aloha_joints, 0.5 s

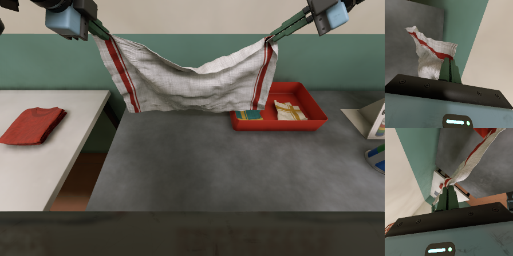R joints 114 47 -66 79 -66 79 81, 596 -222 405, 25 67 -70, -62 -45 -64, 2. L joints 122 48 -74 104 -108 83 -43, 593 234 409, 66 -9 -74, 73 -10 67, 2. Torso joints 453. Base. Head 0 52. Camera 161 1 561, 62 0 -79, 0 -100 0
[2.134, 0.840, -1.298, 1.811, -1.888, 1.453, -0.749, 0.02, 1.994, 0.827, -1.153, 1.373, -1.157, 1.383, 1.409, 0.02, 0.453, 0.000, 0.000, 0.000, 0.001, 0.906]

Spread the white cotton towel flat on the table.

[2.125, 0.764, -1.310, 1.670, -1.912, 1.423, -0.817, 0.05, 2.011, 0.732, -1.159, 1.178, -1.170, 1.421, 1.313, 0.00, 0.453, -0.032, 0.003, 0.001, 0.002, 0.906]
